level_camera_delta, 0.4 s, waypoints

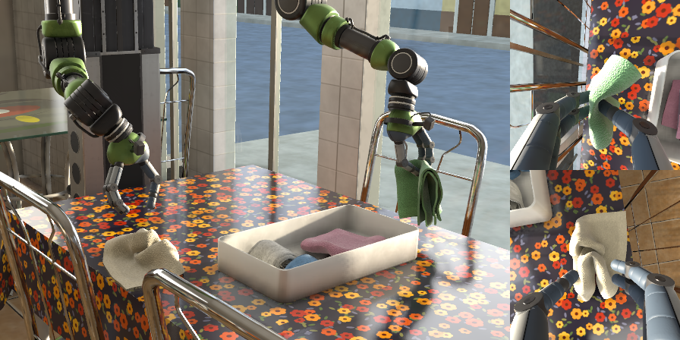R -243 488 1507, 17 95 -26, -83 0 -56, 46, tips 0 -32 146, 12 31 146, -12 31 147. L 389 444 1674, 41 91 8, -73 38 -57, 4, tips 0 11 144, 12 -11 146, -12 -10 146. Base. Camera 1391, 0 26 97, 100 -2 0

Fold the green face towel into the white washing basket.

R500500500500500500501t500500500i500500500m500500500 L500499501500500500496t500475486i500521490m500520490 B500500500
